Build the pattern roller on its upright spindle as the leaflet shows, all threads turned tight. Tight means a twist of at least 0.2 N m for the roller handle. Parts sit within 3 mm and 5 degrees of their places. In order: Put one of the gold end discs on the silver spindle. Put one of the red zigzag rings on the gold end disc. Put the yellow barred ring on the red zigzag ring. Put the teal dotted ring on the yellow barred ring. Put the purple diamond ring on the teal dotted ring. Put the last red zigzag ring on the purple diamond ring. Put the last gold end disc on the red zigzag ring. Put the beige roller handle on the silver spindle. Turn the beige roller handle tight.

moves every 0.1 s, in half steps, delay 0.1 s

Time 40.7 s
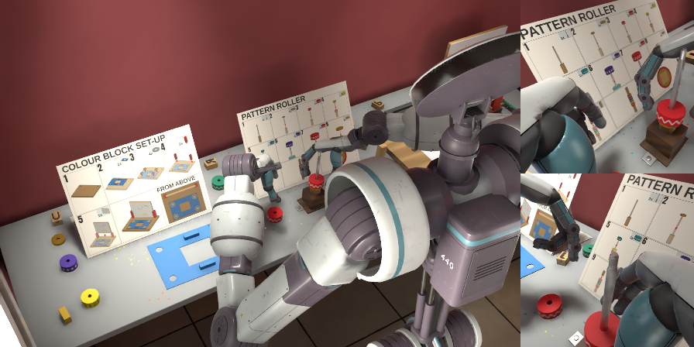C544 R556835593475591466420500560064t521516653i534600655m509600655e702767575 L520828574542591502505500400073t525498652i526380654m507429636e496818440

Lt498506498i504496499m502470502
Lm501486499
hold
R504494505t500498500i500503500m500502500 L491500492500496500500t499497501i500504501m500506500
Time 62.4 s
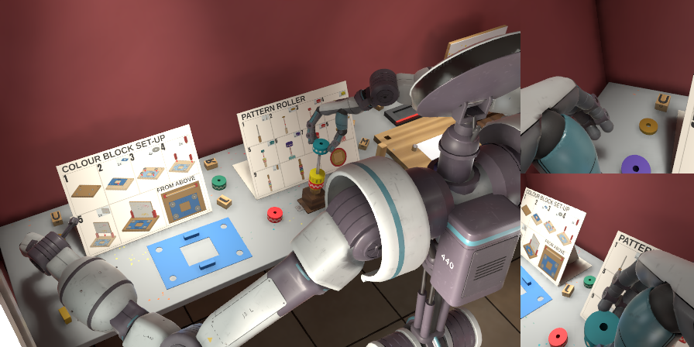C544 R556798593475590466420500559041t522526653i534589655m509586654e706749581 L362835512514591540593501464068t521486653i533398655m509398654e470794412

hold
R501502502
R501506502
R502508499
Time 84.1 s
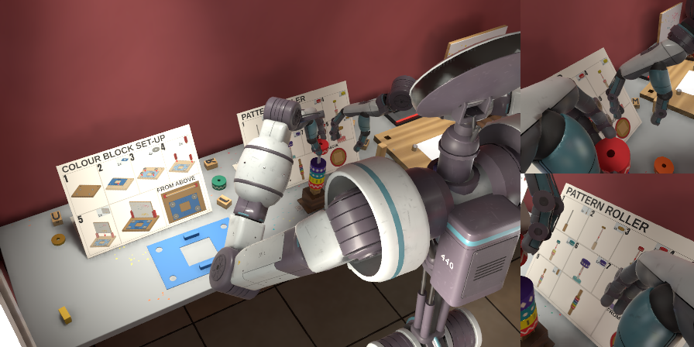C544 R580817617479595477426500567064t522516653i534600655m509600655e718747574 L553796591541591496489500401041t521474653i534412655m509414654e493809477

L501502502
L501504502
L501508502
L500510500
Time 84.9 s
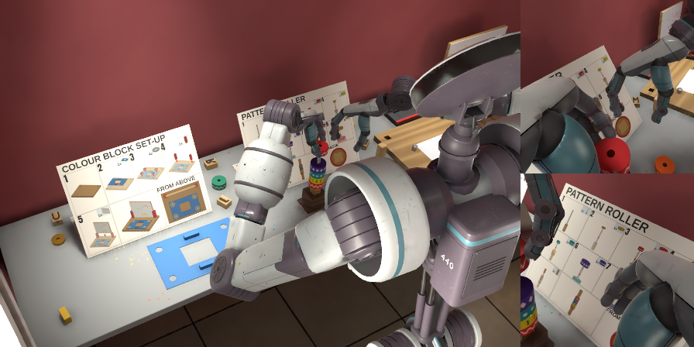C544 R580817617479595477426500567064t522516653i534600655m509600655e718747574 L553798591542591496489500401041t521474653i534412655m509414654e494809476

L500510500
L500512500
L499512498
L499510498
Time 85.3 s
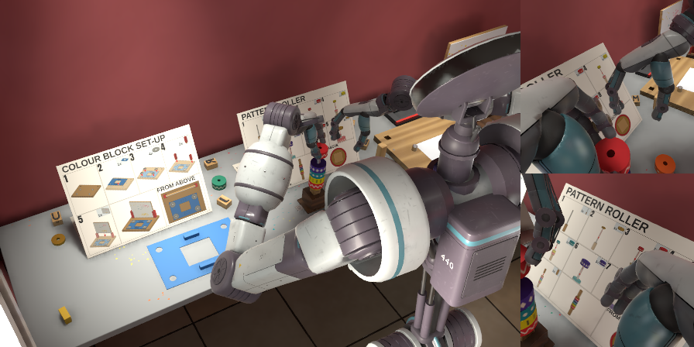C544 R581817617479595477426500567064t522516653i534600655m509600655e718747574 L553801591542591496489500401041t521474653i534412655m509414654e494810475

L500508500
hold
Lt503482497
hold
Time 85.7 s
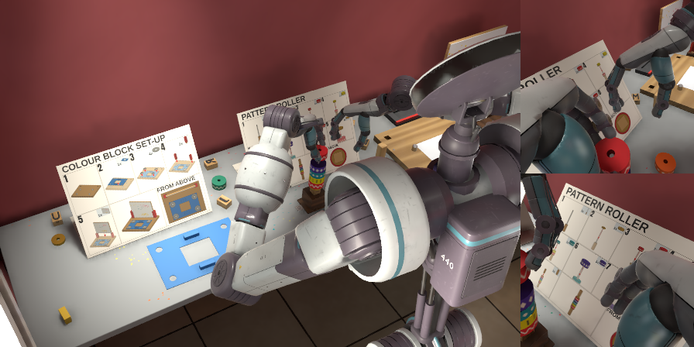C544 R581817617479595477426500567064t522516653i534600655m509600655e718747574 L553803591542591496489500401041t521474653i534412655m509414654e494810474

hold
L500508500
L500516500
L500526500
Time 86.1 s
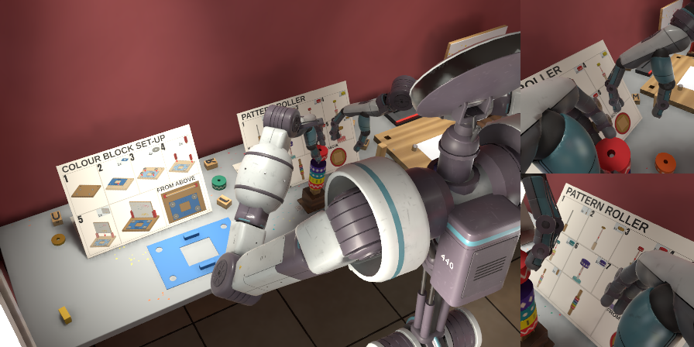C544 R581817617479595477426500567064t522516653i534600655m509600655e718747574 L553803591542591496489500401041t522474653i534412655m509414654e494810474

L500528500
L499526498
L500518500t501487498i499508499m500505499
L500510500t500495500i500503500m500502500
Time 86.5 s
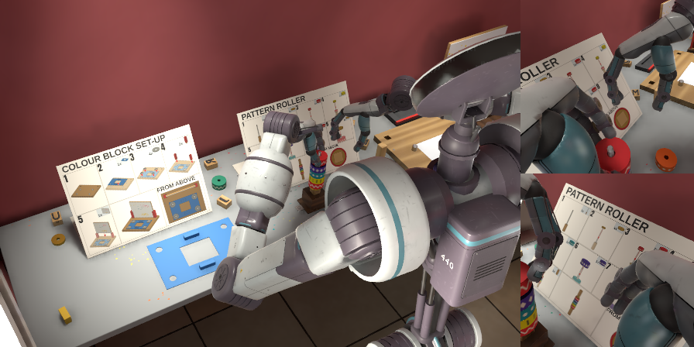C544 R581817617479595477426500567064t522516653i534600655m509600655e718748574 L553809591542591496489500401041t522474653i534412655m509414654e495812471

Lt500501500i500499500m500499500
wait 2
Lt500501500i500499500m500499500
Lt500503500i500497500m500497500
Lt500506500i500493500m500491500
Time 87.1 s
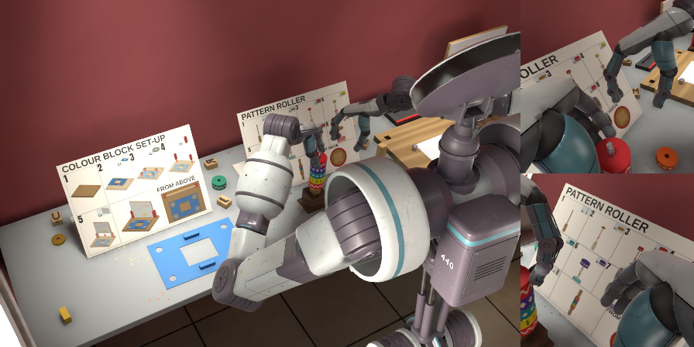C544 R581817617479595477426500567064t522516653i534600655m509600655e718747574 L553810591542591496489500401045t522477653i534410655m509412654e495812470

Lt500508500i500491500m500489500
Lt500505500
hold
hold
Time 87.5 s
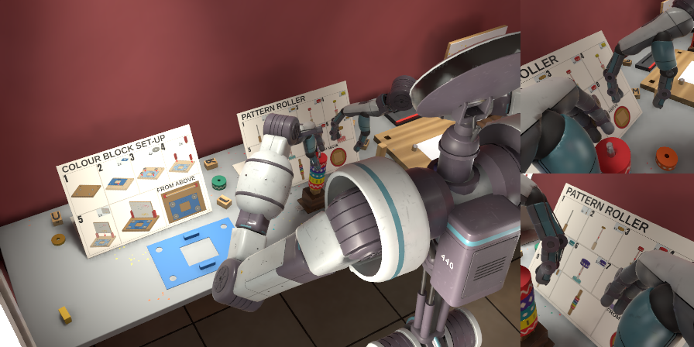C544 R581817617479595477426500567064t522516653i534600655m509600655e718747574 L553810591542591496489500401062t522484653i534401655m509402655e495812470

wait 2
Ri500501500m500499499
Rt499493501i497509501m498486494
Rt500483501i494519501m498465475
Rt500479500i490523499m499459453
Rt501479498i493519497m500473450
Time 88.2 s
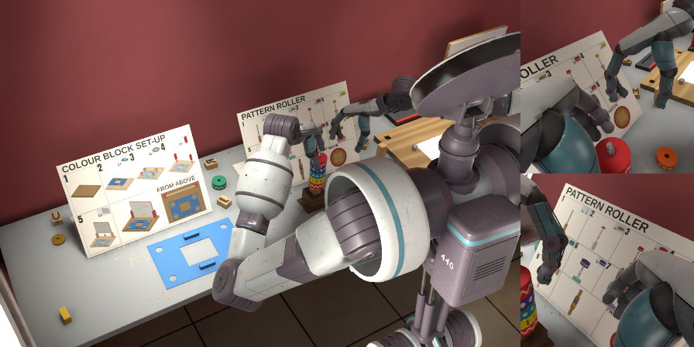C544 R581817617479595477426500567068t521508654i531611656m508581645e718747574 L553810591542591496489500401063t522484653i534400655m509401655e495812470

Rt500486498i494510497m501490471
Rm501497490
Rm501500495
hold
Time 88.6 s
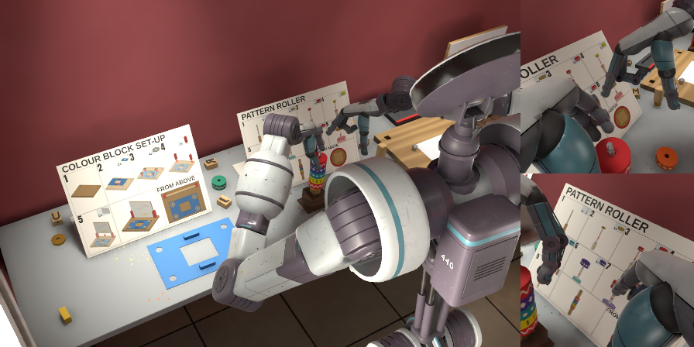C544 R581817617479595477426500567085t522487652i522629653m508554598e718747574 L553810591542591496489500401063t522484653i534400655m509401655e495812470

L496498501
L490492501
L480482502
L468472504
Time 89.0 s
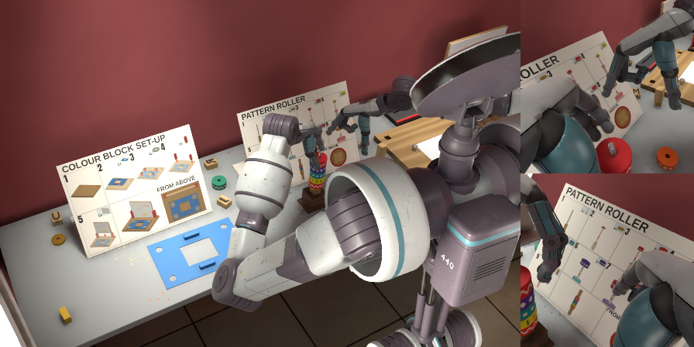C544 R581817617479595477426500567086t521486652i521630653m509555593e718747574 L552809591542591496489500401063t522484653i534400655m509401655e495812471

L460466506
L458464505
L461470504
L470478503
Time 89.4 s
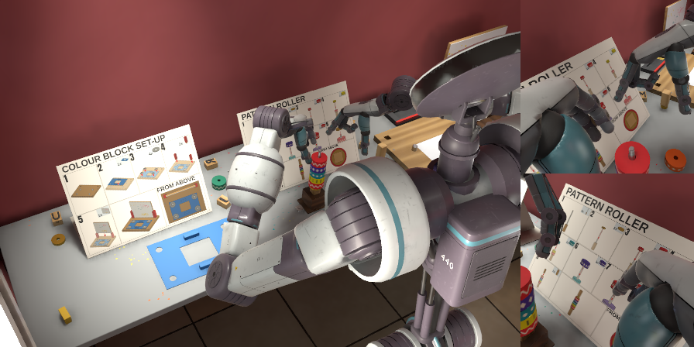C544 R580817617479595477426500567086t521486652i521630653m509555593e718747574 L546804592542591496489501401063t522484653i534400655m509401655e490808472

L484488503
hold
hold
L500500500
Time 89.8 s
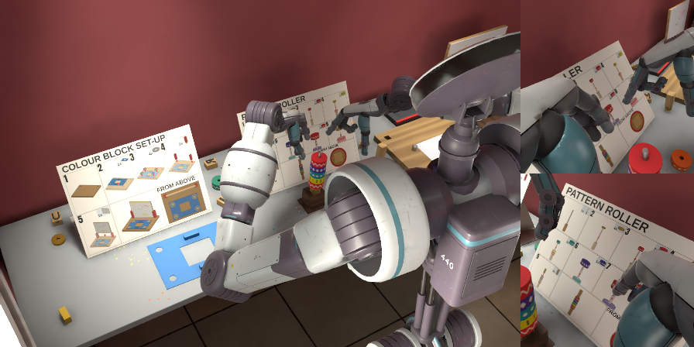C544 R581817617479595477426500567086t521486652i521630653m509555593e718748574 L541800592542591496489500401063t522484653i534400655m509401655e488807473

hold
Lt500501500i499498500m500501500
Lt500507501i497491501m499511496
Lt500517501i494484501m498532477
Lt500522500i491477499m499540454
Lt500521497i493480497m500529450
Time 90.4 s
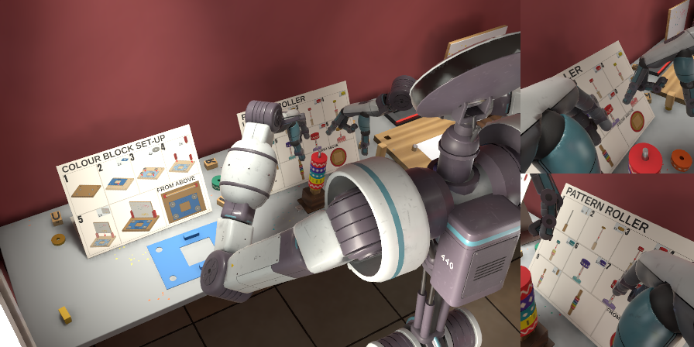C544 R580817617479595477426500567086t521486652i521630653m509555593e718747574 L540800592542591496489500401067t522489654i532394656m508409651e488807473

Lt500513497i494489497m501512465
Lm501501486
Lm501500495
hold
